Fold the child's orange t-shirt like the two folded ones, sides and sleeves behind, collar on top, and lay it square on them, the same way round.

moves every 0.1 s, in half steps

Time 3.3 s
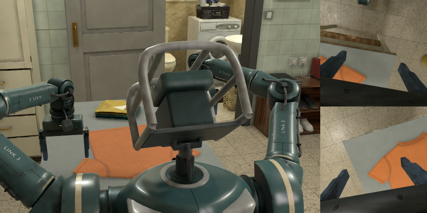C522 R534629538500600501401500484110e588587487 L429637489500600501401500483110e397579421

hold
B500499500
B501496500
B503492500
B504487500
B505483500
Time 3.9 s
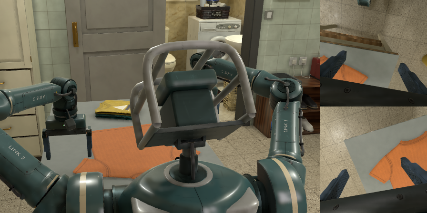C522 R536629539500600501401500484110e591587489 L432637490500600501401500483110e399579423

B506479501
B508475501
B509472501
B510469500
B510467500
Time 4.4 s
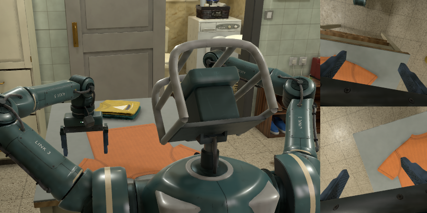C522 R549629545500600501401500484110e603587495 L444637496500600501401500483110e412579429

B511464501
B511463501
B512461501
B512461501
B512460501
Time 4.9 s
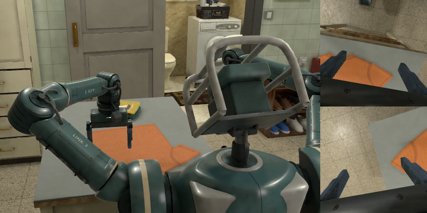C522 R567629555500600501401500484110e621587505 L463637505500600501401500483110e430579437

B512461501
B512461501
B512463501
B511464500
B510467500
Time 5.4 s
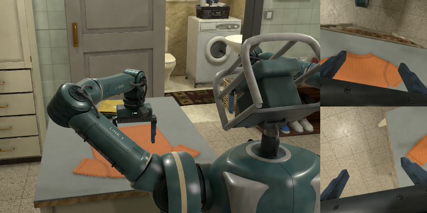C522 R585629564500600501401500483110e640587514 L481637514500600501402500483110e449579447

B510469501
B509472501
B508475501
B506478500
B505482500
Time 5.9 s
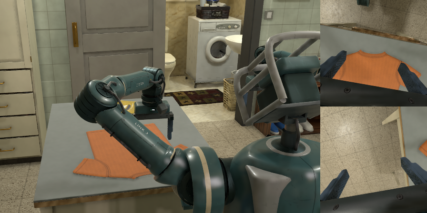C522 R598629571500600501401500483110e653587521 L494637521500600501402500482110e462579453

B504486500
B503491500
B502495500
B501498501
B500498503
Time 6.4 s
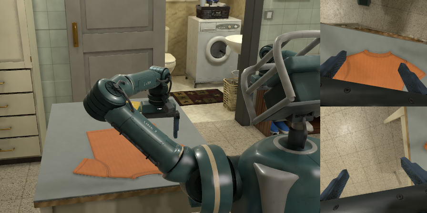C522 R602629573500600501401500483110e657587523 L499637523500600501402500482110e467579455

B500496506
B500493510
B500491513
B500489516
B500487519
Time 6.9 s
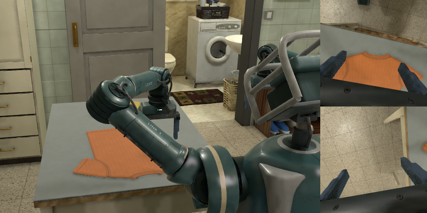C522 R601629574500600501402500479110e658587527 L499637520500600501402500479110e469579451

B500484523
B501482526
B501480529
B501478531
B500476534
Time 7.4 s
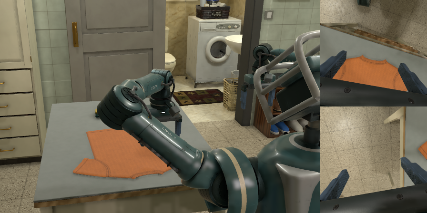C522 R597629577500600501405500470110e658587535 L500637514500600501405500469110e478579442

B501474537
B501472540
B501471542
B501469544
B501468547
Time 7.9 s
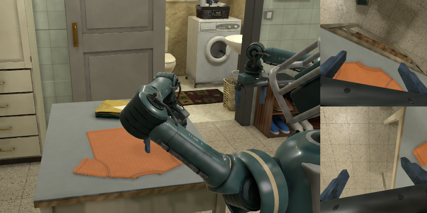C522 R590629581500600501410500456110e657587549 L505637504500600501410500456110e493579430

B502466549
B502465551
B502463552
B502462554
B502461555
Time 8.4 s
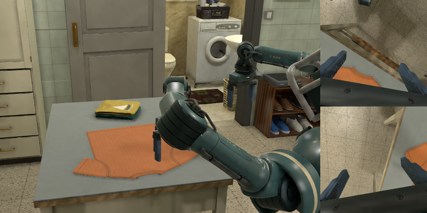C522 R581629585500600501420500440110e653587565 L512637493500600501420500440110e514579418

B502461557
B502460558
B502460559
B502459559
B502458560
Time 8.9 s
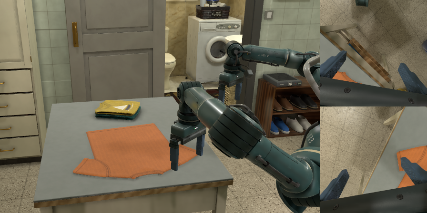C522 R571629586499600500434500425110e645587583 L522637482500600501435500424110e540579409

B502458560
B502458560
B503458560
B503458561
B502459560
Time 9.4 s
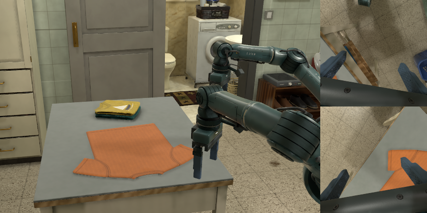C522 R559629586499600500452500412110e632587599 L535637474499600501453500412110e568579406

B502459559
B502459558
B502460558
B502461557
B502462555
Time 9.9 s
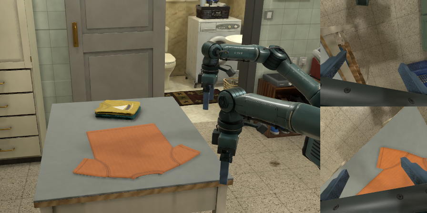C522 R549629583499600500472500404110e617587611 L548637468499600500473500404110e596579409

B502463553
B502464552
B502465550
B501467548
B501468546
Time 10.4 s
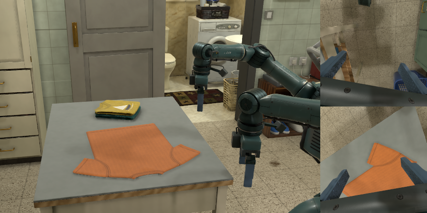C522 R540629579499600500491500400110e602587619 L561637466499600500491500400110e619579417

B501470544
B501471541
B501473539
B501475536
B501477534
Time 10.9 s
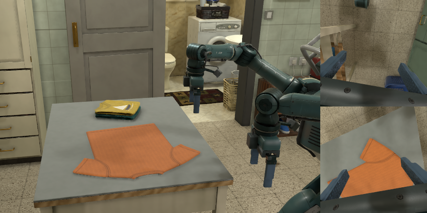C522 R534629574499600500506500400110e590587623 L572637466499600500506500400110e636579426

B501479531
B500480528
B500483524
B500485521
B501487518
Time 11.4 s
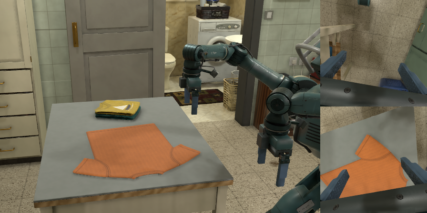C522 R530629571499600500515500401110e581587625 L579637466499600500516500401110e646579433

B500489515
B500492512
B500494509
B500497505
hold
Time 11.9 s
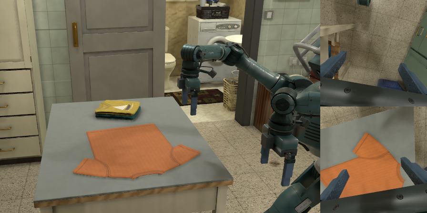C522 R529629569499600500519500402110e577587626 L581637467499600500520500402110e650579436

hold
hold
hold
hold
B501498500
B502494500
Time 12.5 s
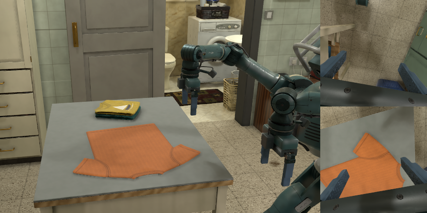C522 R529629569499600500519500402110e577587626 L581637467499600500520500402110e650579437

B503490500
B503486500
B504483500
B506479500
B507476499
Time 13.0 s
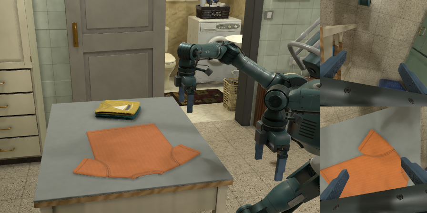C522 R525628576499600500519500402110e574587633 L578637474499600500520500402110e646579444

B508473499
B509470499
B509468500
B510466500
B510464500
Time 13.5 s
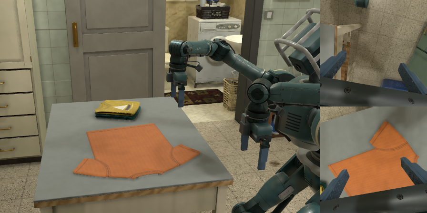C522 R518629592499600500519500402110e566587648 L570637489499600500520500402110e639579458

B511462499
B511461499
B511460499
B511460499
B512460499
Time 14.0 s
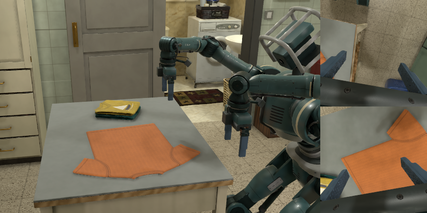C522 R508629611499600500519500402110e557587667 L560637508499600500519500402110e629579478

B512460500
B511461500
B510462499
B510464499
B510466500
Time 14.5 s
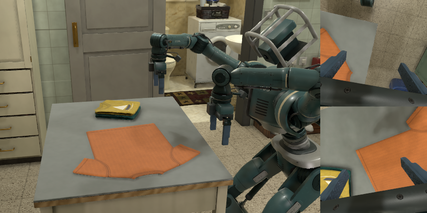C522 R499629630499600500519500402110e548587686 L551637527499600500519500402110e619579496

B509468500
B508471499
B508474499
B507477500
B506480500
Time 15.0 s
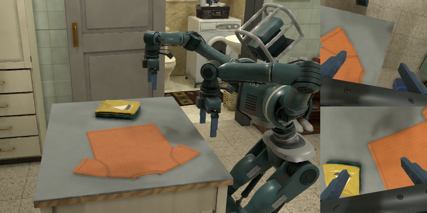C522 R492629644499600500518500402110e541587700 L543637541499600500519500402110e612579510

B505483500
B504487500
B502491500
B501495500
hold
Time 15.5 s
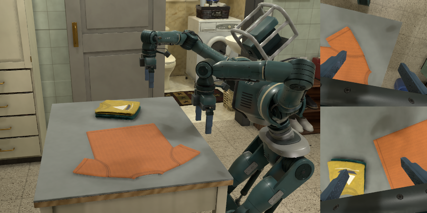C522 R489629650499600500518500402110e538587706 L541637547499600500519500402110e609579516

hold
hold
hold
L502498496500496500500
L505496488500492502500
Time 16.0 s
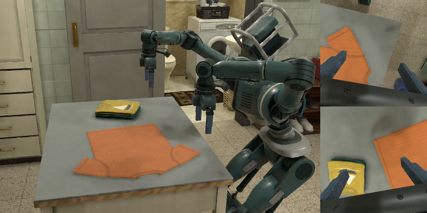C522 R489629650499600500518500402110e538587706 L541637547499600500520500402110e609579516

L507494482500488502500
L509492477502484502500
L512490471502480504500e529504492
L514490465502474504500e537504492
L518490463504470504500e539508490
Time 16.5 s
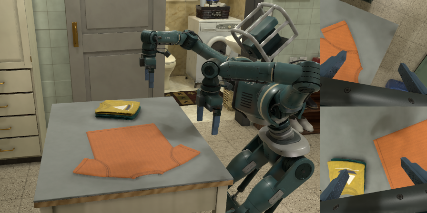C522 R489629650499600500518500402110e538587706 L544635540496600501536502407110e616580514

L521490459506468504500e543514487
L525492457506466504500e547518485
L527494456508462504500e547524483
L529498458510460505500e549530483
L529502460514458505500e549536483
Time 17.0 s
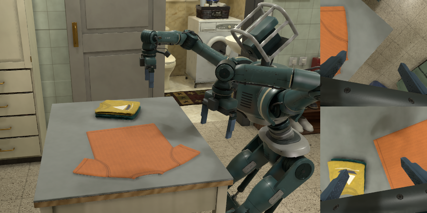C522 R489629650499600500518500402110e538587706 L550634529491599506563511423110e628586509

L530506464516458503500e547540483
L528510468518458501500
L526516476518460501500
L523520481520460499500
L519524489522462497500
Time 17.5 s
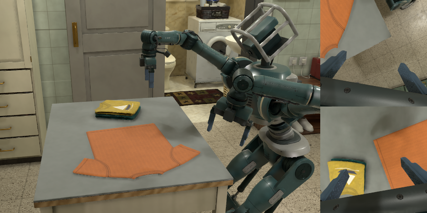C522 R489629650499600500518500402110e538587706 L557637522485597519586522455110e639599504

L512526499524464495500e515562483
L506528508524468495500e505568482
L499528516524472493500e495568484
L493526524523474491500e483564485
L486522531523478489500e473564484
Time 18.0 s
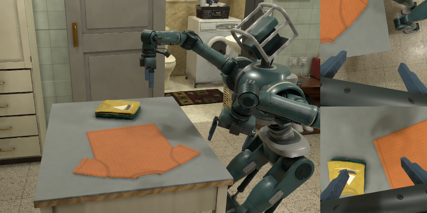C522 R489629650499600500518500402110e538587706 L558644524482592535596524487110e639616500

L481518541521482487500e463556488
L477516547517484487500e454548491
L475512551513486487500e446542491
Re502496502 L475506553509490485500e442532494
L475502555505492484500e436520496
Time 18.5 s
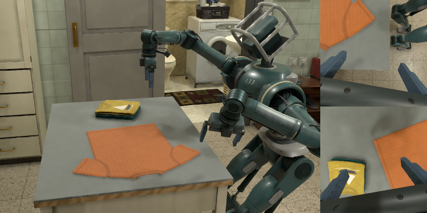C522 R489629650499600500518500402110e538586706 L552648536488588546599512503110e627628498

L474496559501494486500e432510500
L476494559497494486500e432500502
L479490553495494486500e436488504
L481488549491494487500e438482506
Re500500500 L485486547487494489500e441476510
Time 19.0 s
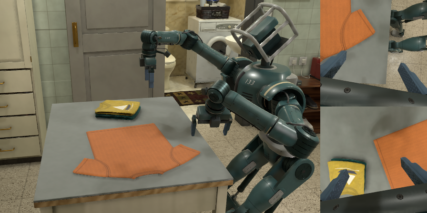C522 R489629650499600500518500402110e538587706 L546646551497591542600499508110e610628499

L487488543483492491500e443470515
L490486537481492491500e449462515
L492486532480492493500e457458515
L494486526480492495500e463460516
L495486522480490497500e467464516
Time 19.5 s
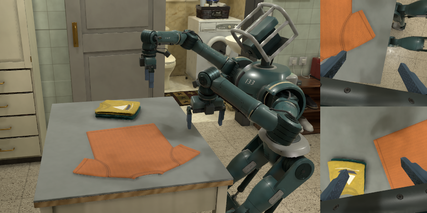C522 R489629650499600500518500402110e538587706 L544642560502597525599494516110e597618503

L495486518480490497500e471458518
L497488514480490499500e477460517
L497488510482490501500e483464515
L498490508484490501500e485468515
L498490506486492499500e489470513
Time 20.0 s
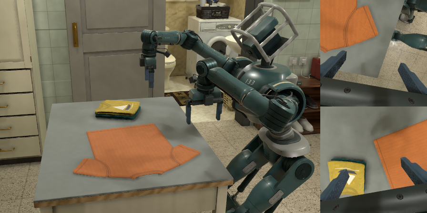C522 R489629650499600500518500402110e538587706 L543639564501600508596497526110e591609507

L498492504488494499500e491474511
L500494502490494501500e496480508
L500496500494496502500
L500498500496498500500
L500498500
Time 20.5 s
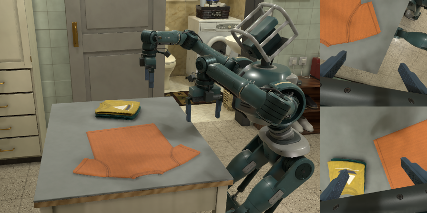C522 R489629650499600500518500402110e538587706 L542637564500600500595500531110e589604509

hold
hold
hold
R500518496500516500493 L492512507500500502493
R500536492500532500486 L483524515500500502486
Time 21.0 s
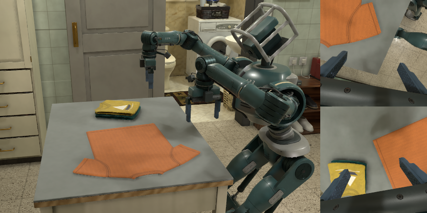C522 R489631649499600500511500401100e538587706 L541639565500600500595500531102e589604510

R501546490500540500500 L481532517500500500500
R501544490500540500492 L481530517500500500492
R503540490500540500500 L483528515500500500500
R503540490500540500493 L483528517500500500493
R500540492500540500500 L483528515
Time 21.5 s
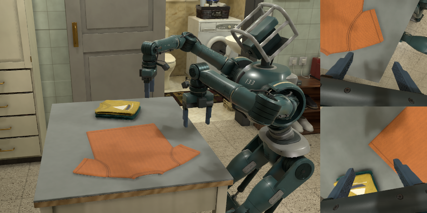C522 R489642647499600500475500403081e536590706 L537647570500600500595500531083e584606512

R502538492500538500493 L485528513502500500493
R502536492500538500500 L487528513
R500534492500540500492 L487526511500500500493
R500534494500540500500e498500492 L487526511
R500534494500540500493 L487524511500500500493e490504505
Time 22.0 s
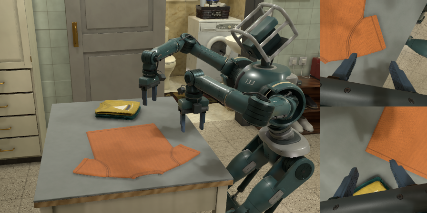C522 R490652645499600500442500418062e535591705 L533654573500600500595500531065e580609514

R502532494500538500500 L489524509e492502506
R502530494500538500493 L492524507500500500494
R500530496500540500500 L494524508
R500530496500540500493 L494524508500500502493
R500528498500540500500 L494524506
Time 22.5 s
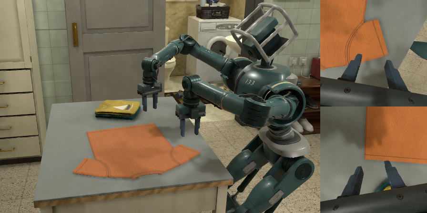C522 R490660644500600500417500444046e534593703 L531660575499600500595501531049e577610515

R500526498500540500492 L496524504500500500493
R500526498500538500500 L496522502
R502526498500536500500 L498522502
R502524500500524500500 L500520500
R500522500 L500520500500500500497
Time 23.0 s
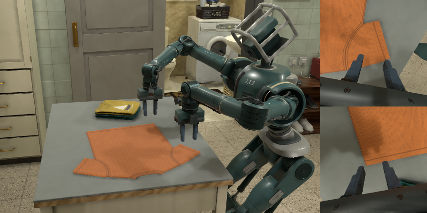C522 R490666643500600500405500470038e534594702 L530666575500600500595500531039e576613515

R500520500 L500520500
R500520500500498500496 L500520500
R500518500 L500520500
R498516502500500500500e498500496 L500518500
R500510502 L500512500
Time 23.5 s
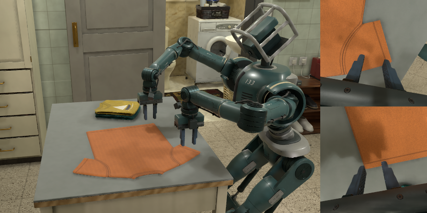C522 R490671644500600500405500469034e533596702 L530671576500600500595500531039e576615515

R500504500
hold
hold
R500508502 L504508504
R502518504 L508516506
R502522504 L507522508
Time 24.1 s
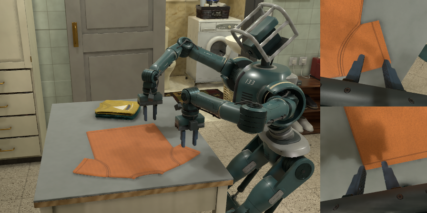C522 R490673644500600500405500469034e532596702 L531673576500600500595500531039e575616515

R502522504 L506522508
R500518504 L506520508
R500516504 L506516506
R500514502 L504514504
R502514500 L504512502
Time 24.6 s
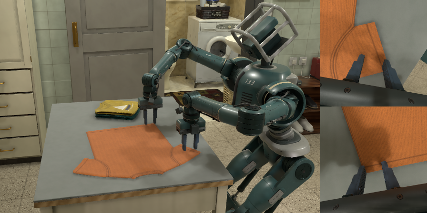C522 R490678645500600500405500469034e532598702 L532678578500600500595500531039e575618516

R500512500 L502512500
R500508500 L500510500
R500508500 L500508500
R500508500 L500506500
R500506500 L500506500
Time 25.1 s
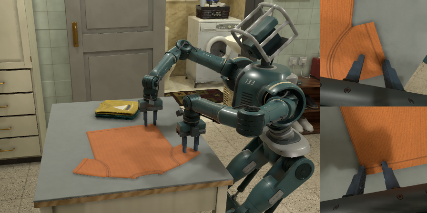C522 R490680645500600500405500469034e531599702 L533680578500600500595500531039e575619515

R500508500e496512504 L498506500502500500497
Re496516506 L500506500502500500508
R500510500 L500506500
hold
hold
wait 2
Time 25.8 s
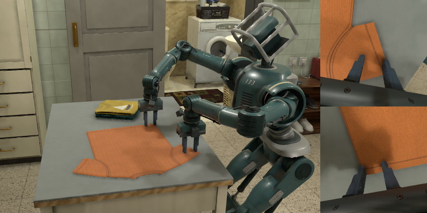C522 R490680645499600500405499469034e531601703 L533680578499600501595501531037e575620515

R500508500500500498495 L500504500500500500494
R500506500500500498490 L500504500500500500490
R502506500500500498490
hold
L500504500498500498493
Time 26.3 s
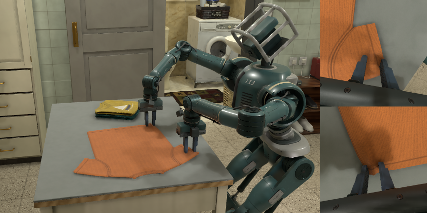C522 R490680645499600500405499470022e531601703 L532680578499600501595501531024e575620515

hold
L500504500500500500500
hold
R502506500500500498494 L500504500500500500495
hold
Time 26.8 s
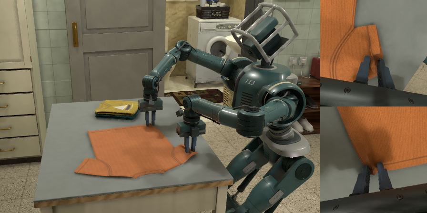C522 R490680645499600500405499470017e531601703 L532680578499600500595501531017e575619515

hold
hold
R502506502500500498494 L500504500500500500494
hold
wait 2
R502506502500500498494 L500504498500500498494
